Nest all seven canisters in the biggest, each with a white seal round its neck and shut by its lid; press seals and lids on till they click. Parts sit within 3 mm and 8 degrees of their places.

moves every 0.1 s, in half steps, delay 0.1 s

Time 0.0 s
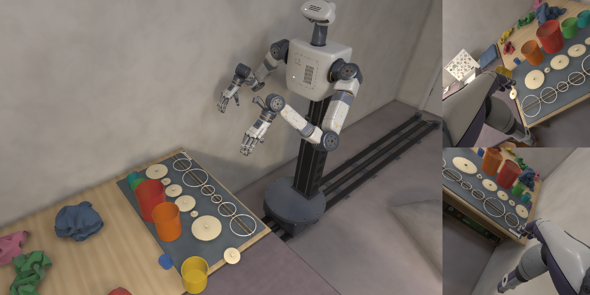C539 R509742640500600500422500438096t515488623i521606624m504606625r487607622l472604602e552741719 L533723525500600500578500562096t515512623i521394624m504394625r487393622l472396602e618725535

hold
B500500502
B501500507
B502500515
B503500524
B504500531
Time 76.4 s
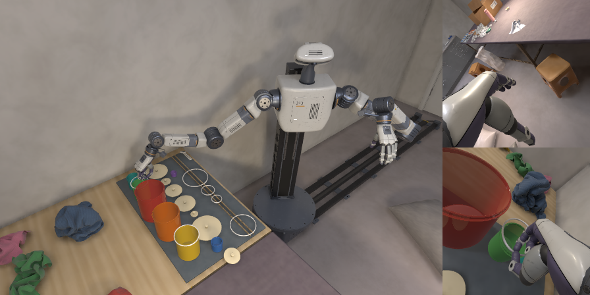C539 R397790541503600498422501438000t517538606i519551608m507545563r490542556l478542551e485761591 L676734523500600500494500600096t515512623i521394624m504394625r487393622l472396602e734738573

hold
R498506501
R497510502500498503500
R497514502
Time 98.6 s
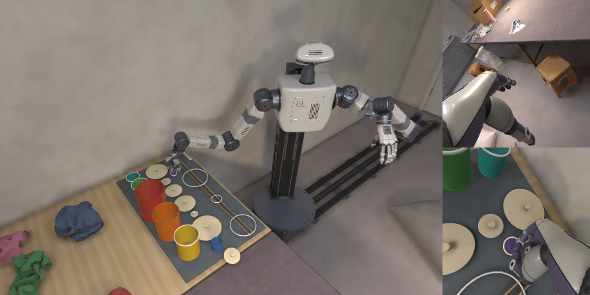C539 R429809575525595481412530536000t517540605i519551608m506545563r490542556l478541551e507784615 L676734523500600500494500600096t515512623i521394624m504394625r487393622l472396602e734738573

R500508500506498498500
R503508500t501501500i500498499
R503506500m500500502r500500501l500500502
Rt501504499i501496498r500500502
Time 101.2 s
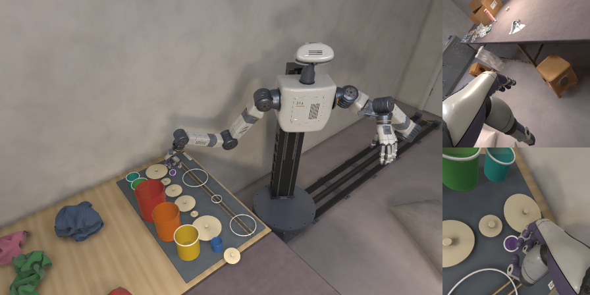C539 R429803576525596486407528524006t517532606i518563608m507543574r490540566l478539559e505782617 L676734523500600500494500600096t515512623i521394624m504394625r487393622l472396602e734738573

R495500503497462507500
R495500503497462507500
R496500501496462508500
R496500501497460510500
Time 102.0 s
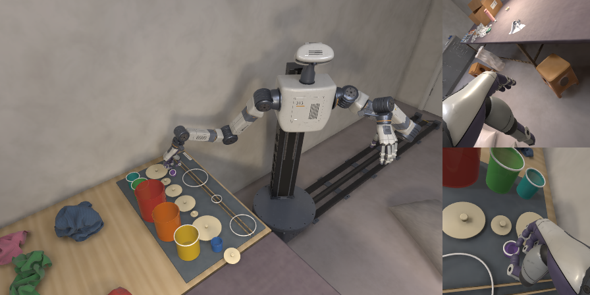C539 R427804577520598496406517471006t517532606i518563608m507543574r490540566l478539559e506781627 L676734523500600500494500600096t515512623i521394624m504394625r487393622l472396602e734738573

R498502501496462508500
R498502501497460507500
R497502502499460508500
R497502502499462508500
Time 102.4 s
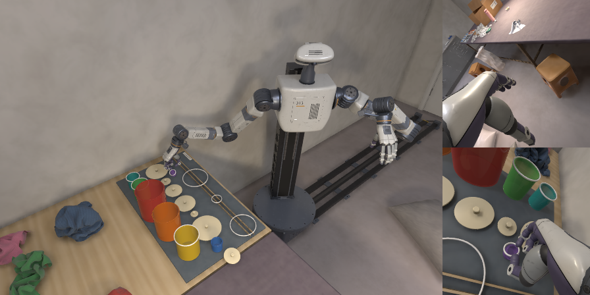C539 R426804577515599499417512445006t517532606i518563608m507543574r490540566l478539559e505779632 L676734523500600500494500600096t515512623i521394624m504394625r487393622l472396602e734738573

R498502504496462508500
R498502501496462508500
R498504501497462507500
R497502502499460508500
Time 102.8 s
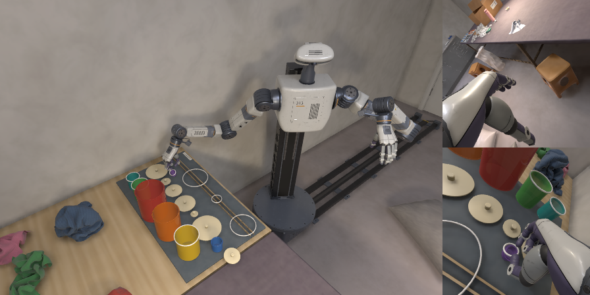C539 R426805578509600500434506425006t517532606i518563608m507543574r490540566l478539559e504777635 L676734523500600500494500600096t515512623i521394624m504394625r487393622l472396602e734738573

R497502502499460508500
R498504504497462507500
R498504504497462507500
R497504502497464507500
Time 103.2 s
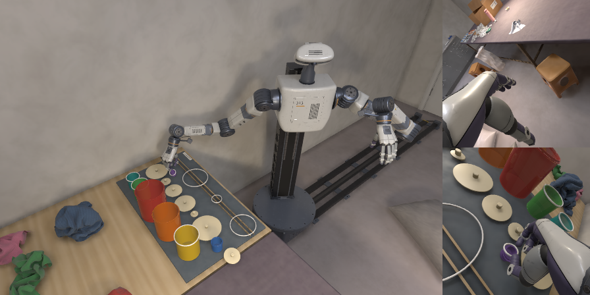C539 R425805578504600501457503410006t517532606i518563608m507543574r490540566l478539559e501774637 L676734523500600500494500600096t515512623i521394624m504394625r487393622l472396602e734738573

R497504502497466507500
R498508501498474504500
R498510501498484504500
R498508501500492503500
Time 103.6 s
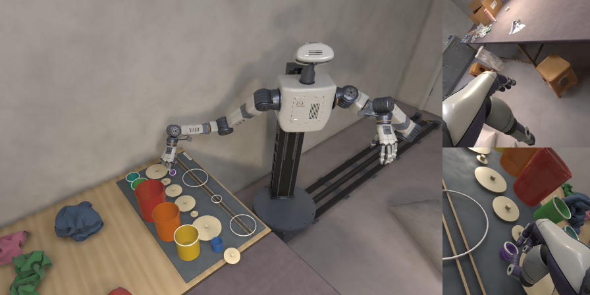C539 R424807579500600500475500403006t517532606i518563608m507543574r490540566l478539559e499772637 L676734523500600500494500600096t515512623i521394624m504394625r487393622l472396602e734738573

hold
hold
hold
R501506502
R502512503500500497500
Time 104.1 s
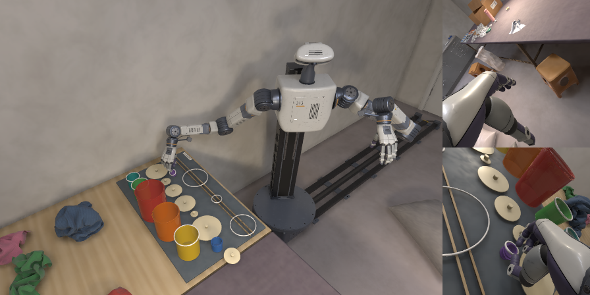C539 R424807579499600500476500403006t517532606i518563608m507543574r490540566l478539559e500773637 L676734523500600500494500600096t515512623i521394624m504394625r487393622l472396602e734738573

R502516503
R500516500
hold
R500504500
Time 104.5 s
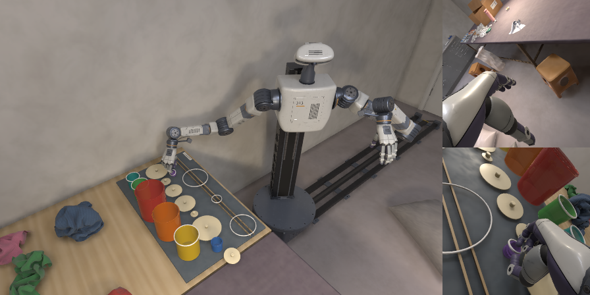C539 R425811579501600500476500403006t517532606i518563608m507543574r490540566l478539559e500773637 L676734523500600500494500600096t515512623i521394624m504394625r487393622l472396602e734738573

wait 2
Rt500504500i500496500
hold
Ri500496500
Rt500502500i500495500
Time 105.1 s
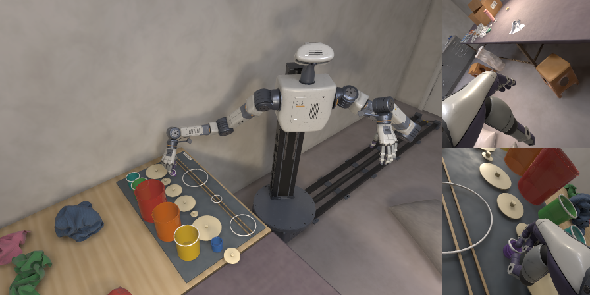C539 R425811579500600500476500403001t517535606i518560608m507543574r490540566l478539559e500773637 L676734523500600500494500600096t515512623i521394624m504394625r487393622l472396602e734738573

hold
Rt500497500i500495500
Ri500495499
Rt500500499i500499499r500500499
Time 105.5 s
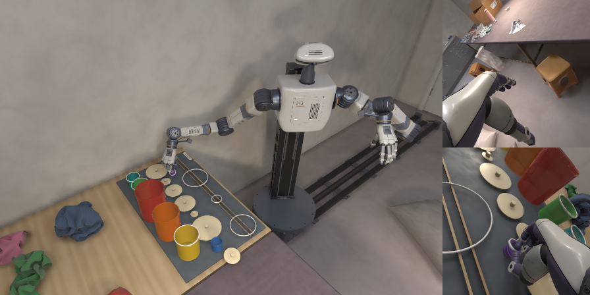C539 R425810579500600500476500403000t517535606i519554608m507543574r490540566l478539559e500773637 L676734523500600500494500600096t515512623i521394624m504394625r487393622l472396602e734738573

Rt500504501i500498500r500501500
hold
Rt500504500
Rt500505500
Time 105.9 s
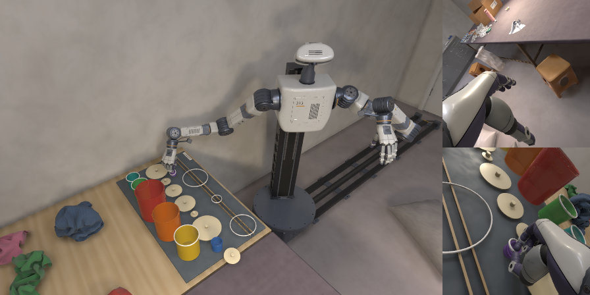C539 R425810579500600500476500403000t517537607i519553608m507543574r490541566l478539559e500773637 L676734523500600500494500600096t515512623i521394624m504394625r487393622l472396602e734738573

Rt500500499
Rt501502498i501496498r500500499
Rt501504497i501494496m500500497r500500497l501500497
Ri501495497
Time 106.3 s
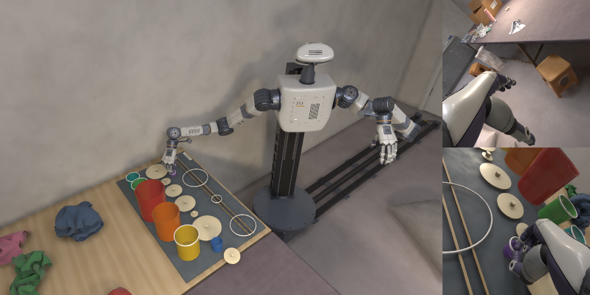C539 R425810579500600500476500403000t517538606i519552608m507543574r490541566l478539559e500773637 L676734523500600500494500600096t515512623i521394624m504394625r487393622l472396602e734738573

Rm500500497r500500497
Rm500500497r500500497l500500498
Rm500500497l500500498
Rm500500497r500500497l500501498
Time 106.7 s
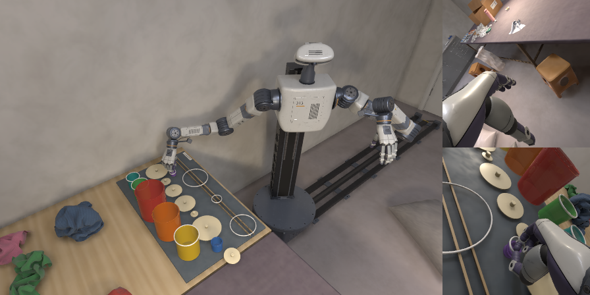C539 R425810579500600500476500403000t517538607i519552608m507543569r490541562l479540555e500773637 L676734523500600500494500600096t515512623i521394624m504394625r487393622l472396602e734738573

R500496497
R500488497m500500497r499500497l500501498
R500482497
R500478500
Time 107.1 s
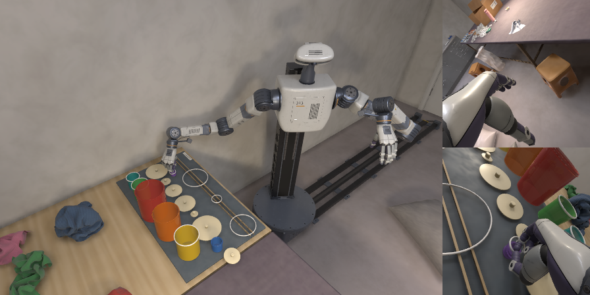C539 R425809579500600500476500403000t517538607i519552608m507543566r490541558l478541553e500773637 L676734523500600500494500600096t515512623i521394624m504394625r487393622l472396602e734738573

R500482500m500501498r500501499l500501499
hold
hold
Rr500501499
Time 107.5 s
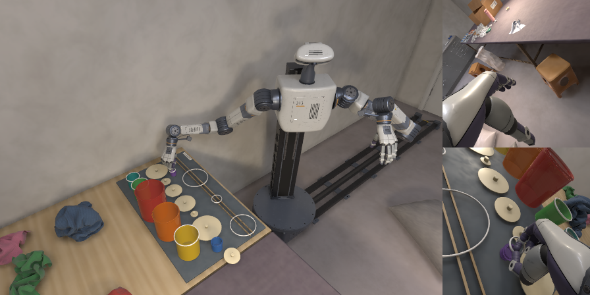C539 R425806579500600500476500403000t517538607i519552608m507544564r490542557l478542552e499772637 L676734523500600500494500600096t515512623i521394624m504394625r487393622l472396602e734738573

hold
R498500501
R499496506503500498500
R499494508508500497500
R501502509509500496500
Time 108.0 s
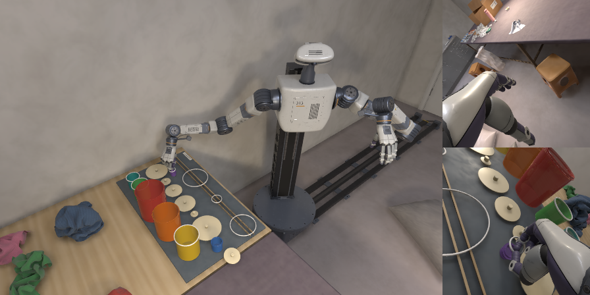C539 R425806580502600502476503403000t517538607i519552608m507544564r490542557l478542552e498771637 L676734523500600500494500600096t515512623i521394624m504394625r487393622l472396602e734738573

R500514507509500496500
R501514504
hold
hold
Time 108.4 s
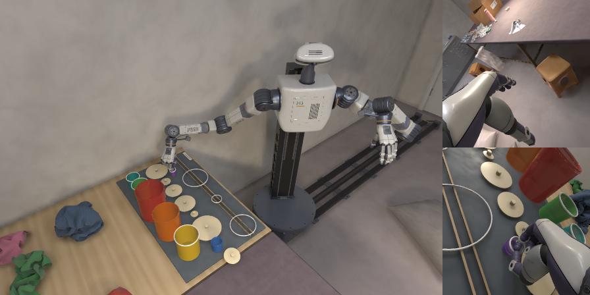C539 R425808581504600507476507403000t517538607i519552608m507544564r490542557l478542552e497770637 L676734523500600500494500600096t515512623i521394624m504394625r487393622l472396602e734738573

hold
R500502500499500498500
R500506500498500497500
R500510500496500498500
R500512500
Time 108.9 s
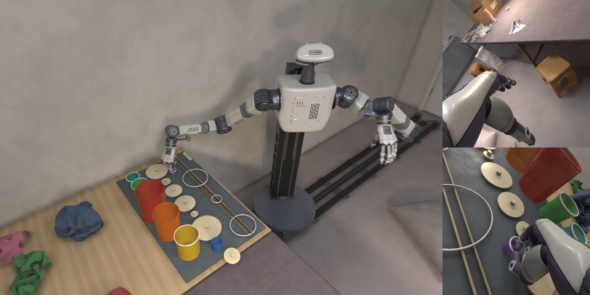C539 R425808581505600505476506403000t517538607i519552608m507544564r490542557l478542552e497771637 L676734523500600500494500600096t515512623i521394624m504394625r487393622l472396602e734738573

R501510502499500498500
R501506502
R501504502
hold
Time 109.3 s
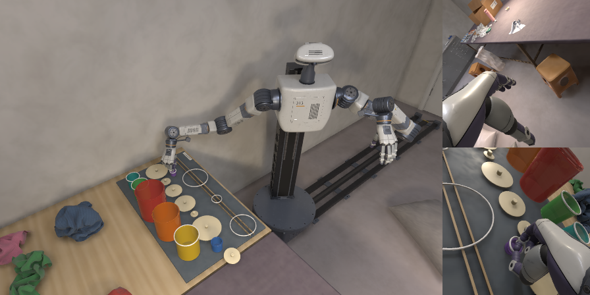C539 R425810581505600504476506403000t517538607i519552608m507544564r490542557l478542552e498771637 L676734523500600500494500600096t515512623i521394624m504394625r487393622l472396602e734738573

hold
hold
Rt500502499i500497499
Rt500499500i500499500
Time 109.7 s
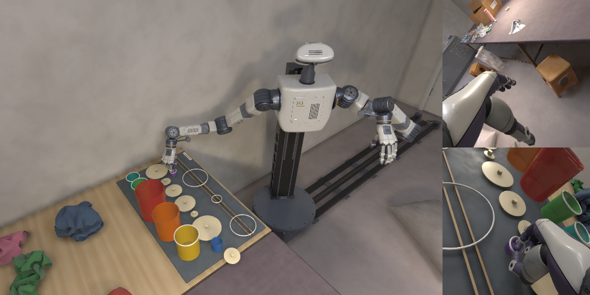C539 R425810581505600504476506403000t517538607i519552608m507544564r490542557l478542552e498771637 L676734523500600500494500600096t515512623i521394624m504394625r487393622l472396602e734738573

Rt500498500i500502500
Rt500496500i499505500
Rt500493501i499511500m500500502r500498502l500499501
Rt500496500m500499506r500498506l501498505
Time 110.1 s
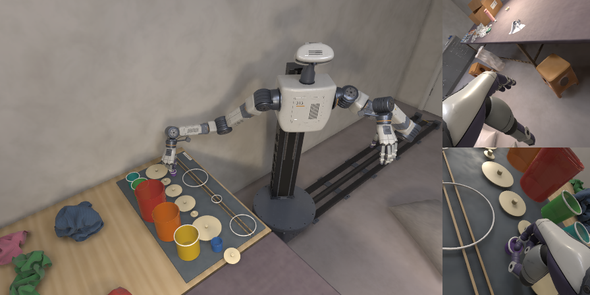C539 R425810581505600504476506403002t517534607i518557608m507544564r490541557l478541552e498771637 L676734523500600500494500600096t515512623i521394624m504394625r487393622l472396602e734738573

Rm500498507l500499503
Ri500501499m499500507l501498503
Rr500500502l501499503
Rm500501503r500500502l501499503
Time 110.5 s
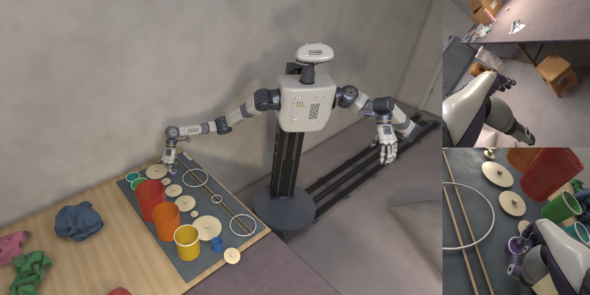C539 R425810581505600504476506403006t517532607i518562608m506543572r490540563l479539557e498771637 L676734523500600500494500600096t515512623i521394624m504394625r487393622l472396602e734738573

Rr500500502
Rm500500501r500500502l500500502
hold
R500498500
R507488500
R520478500498502501500
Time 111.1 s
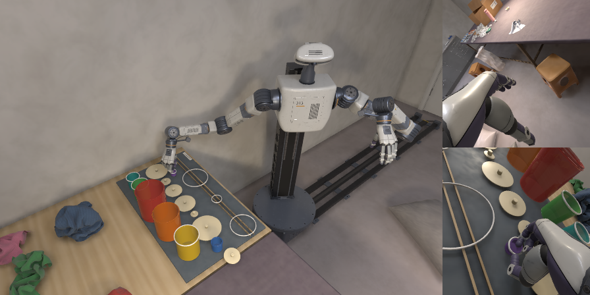C539 R425810581505600504476506403006t517532607i518562608m506544574r490540566l479539560e498771637 L676734523500600500494500600096t515512623i521394624m504394625r487393622l472396602e734738573

R546482502491510504500
R568494503486518508500
R578502503483526510500
R577502501483530507500
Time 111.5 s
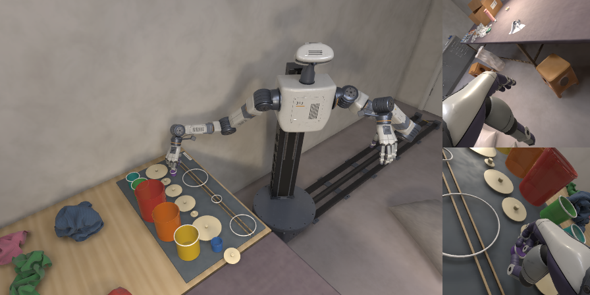C539 R435807581501600498468498405006t517532607i518562608m506544574r490540566l479539560e512779643 L676734523500600500494500600096t515512623i521394624m504394625r487393622l472396602e734738573

R572504500486534505500
R569506500491536501500
R566508499496538498500
R565508498502536496500
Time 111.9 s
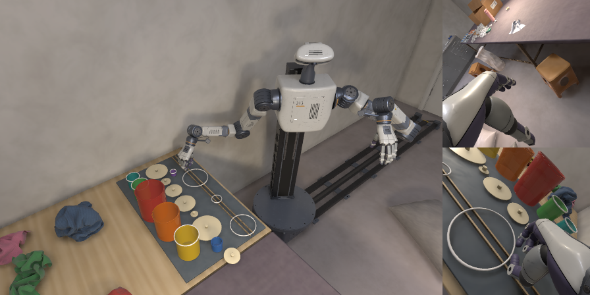C539 R450808581496599490447489416006t517532607i518562608m506544574r490540566l479539560e533787644 L676734523500600500494500600096t515512623i521394624m504394625r487393622l472396602e734738573

R565510498508536494500e575526478
R566510497511534495500
R568512495513530493500e564514483
R566516497511522495500e550498511
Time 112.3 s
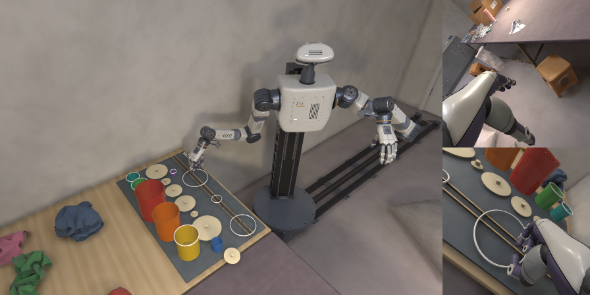C539 R463810580498600495427495432006t517532607i518562608m506544574r490540566l479539560e547791640 L676734523500600500494500600096t515512623i521394624m504394625r487393622l472396602e734738573

R546524499507512495500e526488533
R520530500e505484538
R503522500e497488524
R500510500500500500500e497494510
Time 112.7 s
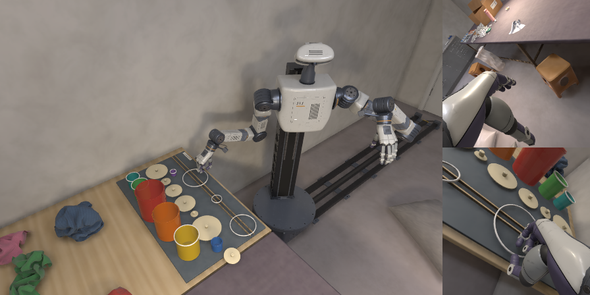C539 R471815580500600500422500438006t517532607i518562608m506544574r490540566l479539560e551789646 L676734523500600500494500600096t515512623i521394624m504394625r487393622l472396602e734738573

hold
hold
hold
R500504500t500505500i500495501e496496505
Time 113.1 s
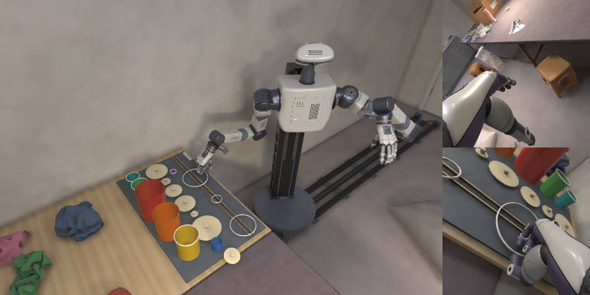C539 R471815580500600500422500438006t517532607i518562608m506544574r490540566l479539560e551789646 L676734523500600500494500600096t515512623i521394624m504394625r487393622l472396602e734738573

R500508497e494494512
Ri500495500
Ri501494500
Ri501494500
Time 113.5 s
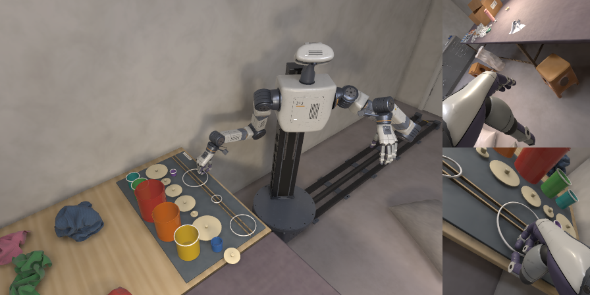C539 R471816580500600500422500438000t517536607i518558609m506544574r490540566l479539560e550788647 L676734523500600500494500600096t515512623i521394624m504394625r487393622l472396602e734738573

Rt500496499i500497499
Rt501501499i501497498m500500499l500500499
Rt500503500i500498499m500500501l500501500
Rm500500501
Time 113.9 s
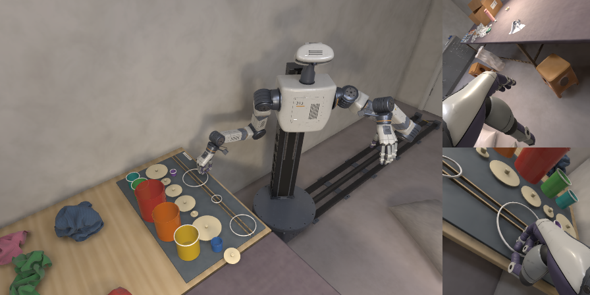C539 R471816580500600500422500438000t518536606i519552607m506544573r490540566l479539559e550788647 L676734523500600500494500600096t515512623i521394624m504394625r487393622l472396602e734738573

Rt500504500
Rt500500499
Rt501502498i501497498m500500498r500500499l500500499
R500490500t501503497i501495497m500500497r500500497l501500497e489494508
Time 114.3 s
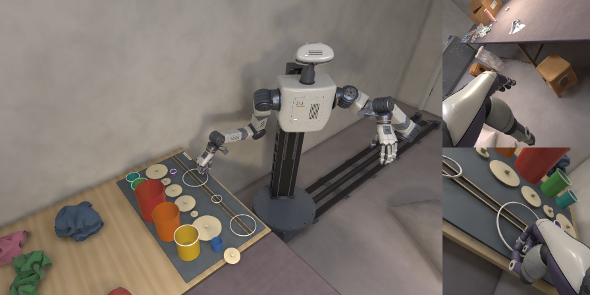C539 R471816580500600500422500438000t517538607i519552608m506543574r490540566l479540560e550788647 L676734523500600500494500600096t515512623i521394624m504394625r487393622l472396602e734738573

R499476498i501496498m500500497e478492514
R490458490t500504498m500500497r500500497l501500497e462494505
R483448480m500500497r500500497
R479442474m500500497l500500498
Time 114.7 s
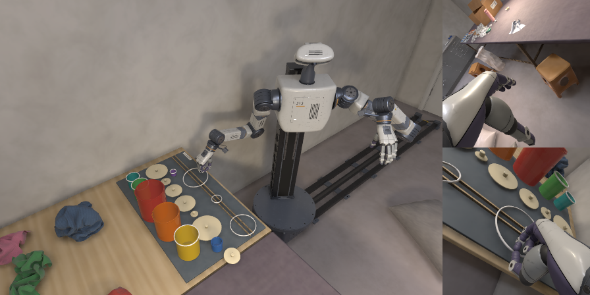C539 R470810579500600500422499438000t518538606i520552608m506543570r490540562l479540556e543787648 L676734523500600500494500600096t515512623i521394624m504394625r487393622l472396602e734738573

R479444474m500500497r500500497l500500498
R482454478
R487468485i500495497m500500497r500501498l500501498
R494484492
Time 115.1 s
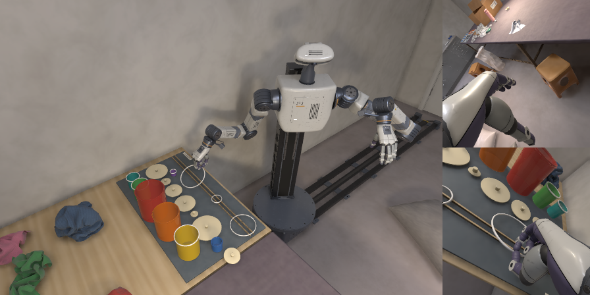C539 R466800574500600500422500438000t517538606i520552608m506544567r490540559l479540554e534787645 L676734523500600500494500600096t515512623i521394624m504394625r487393622l472396602e734738573

hold
Rm500501498r500501499l500501499
hold
hold
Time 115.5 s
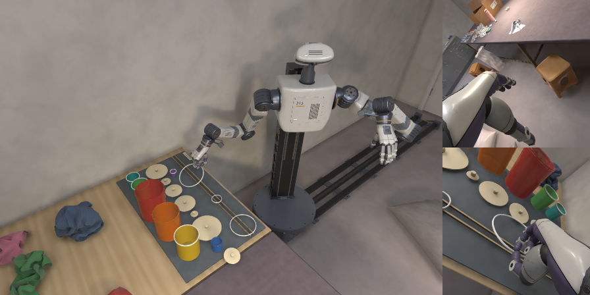C539 R466799573500600500422500438000t517538606i519552608m506544564r490541558l478541552e533787644 L676734523500600500494500600096t515512623i521394624m504394625r487393622l472396602e734738573

R498484497r499501499l500500499
R493466490
R483440480
R475424469
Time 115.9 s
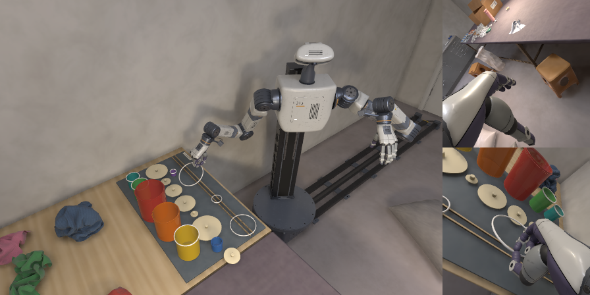C539 R464792571500600499422500438000t517538606i519552608m506545563r490542557l478542551e527786642 L676734523500600500494500600096t515512623i521394624m504394625r487393622l472396602e734738573

R468412459498500501500
R462410451
R459412446497500500500
R455416444496500501500
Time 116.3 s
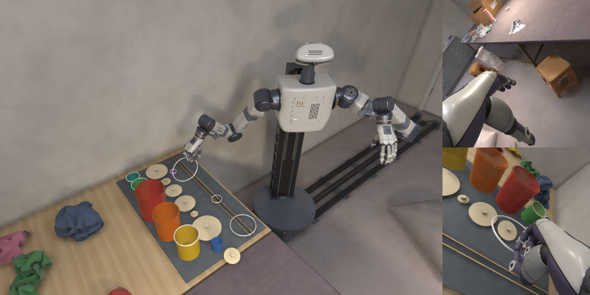C539 R458777563499600499422499438000t517538606i519552608m506545563r490542557l478542551e512783634 L676734523500600500494500600096t515512623i521394624m504394625r487393622l472396602e734738573

R451422439496500501500
R448430434496500501500
R444438429
R442446426497500502500
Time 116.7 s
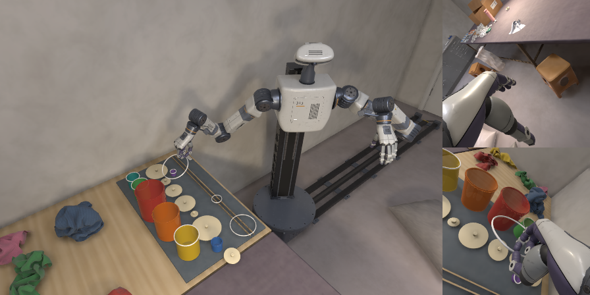C539 R446760549499600496422497438000t517538606i519552608m506545563r490542557l478542551e491771618 L676734523500600500494500600096t515512623i521394624m504394625r487393622l472396602e734738573

R438458421497500502500
R436472418494500502500
R432490416
R433508417496500501500
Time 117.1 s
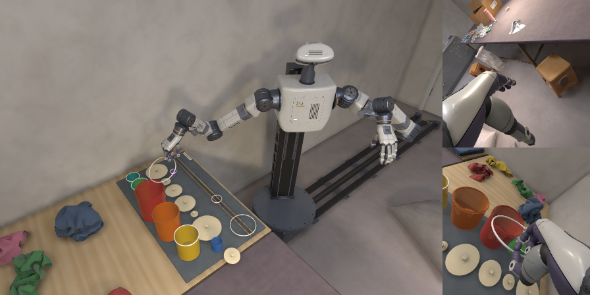C539 R433753532499600493422495438000t517538606i519552608m506545563r490542557l478542551e481759607 L676734523500600500494500600096t515512623i521394624m504394625r487393622l472396602e734738573

R441524424497500502500
R451534435497500502500
R465536454
R479532471
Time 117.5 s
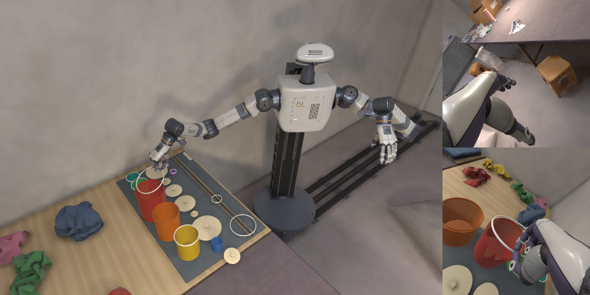C539 R422759519499600492422494438000t517538606i519552608m506545563r490542557l478542551e478753601 L676734523500600500494500600096t515512623i521394624m504394625r487393622l472396602e734738573

R492520486t501503499i501495496r500501500
hold
hold
hold
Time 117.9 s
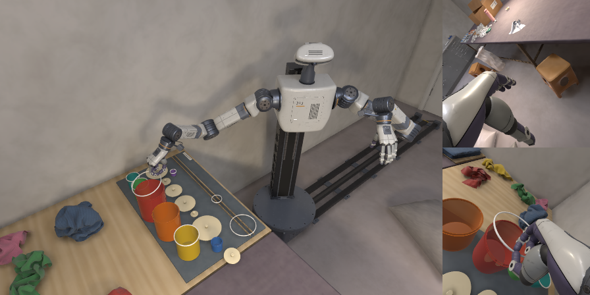C539 R421761518498600492422493438000t517538606i519551608m506545563r490543557l478542551e478753600 L676734523500600500494500600096t515512623i521394624m504394625r487393622l472396602e734738573

hold
R500512500
R503522500
R504530502501500502500e505512511
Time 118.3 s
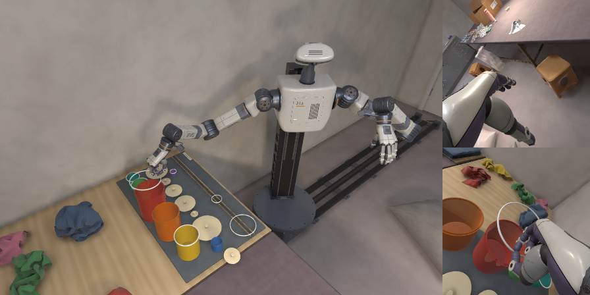C539 R421763518498600492422494438000t517538606i519551608m506545563r490543557l478542551e479754600 L676734523500600500494500600096t515512623i521394624m504394625r487393622l472396602e734738573

R504530502
R504532502
R503528500
R503518500501500502500
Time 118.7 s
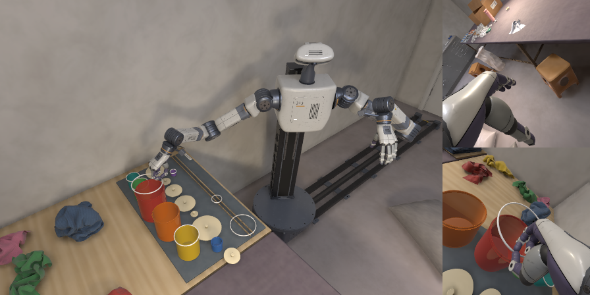C539 R422769518497600492422493438000t517538606i519551608m506545563r490543557l478542551e480757602 L676734523500600500494500600096t515512623i521394624m504394625r487393622l472396602e734738573

R504512502
R504512502
R504514502
R502516503
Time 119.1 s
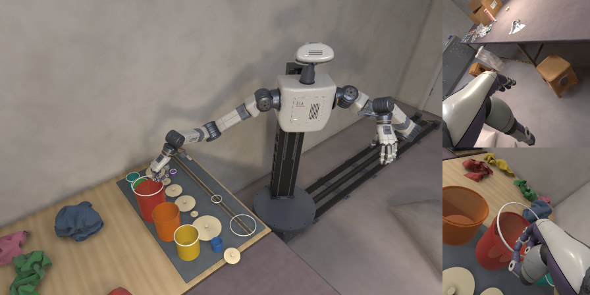C539 R423772518497600493422493438000t517538606i519551608m506545563r490543557l478542551e481759603 L676734523500600500494500600096t515512623i521394624m504394625r487393622l472396602e734738573

R501516502
R500518500
R500516500
R500510500
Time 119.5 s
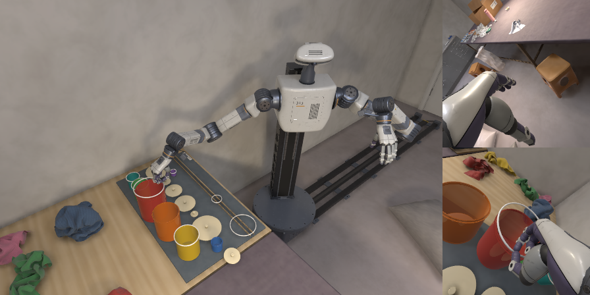C539 R423775519497600493422493438000t517538606i519551608m506545563r490543557l478542551e482760603 L676734523500600500494500600096t515512623i521394624m504394625r487393622l472396602e734738573

hold
hold
Ri501496498
Rt500501499i500499499
